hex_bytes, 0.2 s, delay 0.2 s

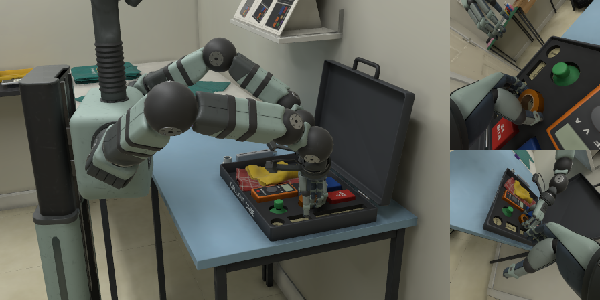R 168 550 1062, 0 100 1, 20 -1 98, 75, tips 13 -5 104, 17 83 105, 3 83 106, -11 84 102. L 198 639 1250, -5 100 -1, -30 0 95, 49, tips 12 -5 105, 17 -65 105, 3 -67 105, -11 -63 102. Base. Camera 1484, -1 37 93, 100 2 0

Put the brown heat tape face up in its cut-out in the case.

8008008008008008001198008008008008008008008008008008008008008008008008008005E380D8108008017E38018007E48017FF7E67FF800800800
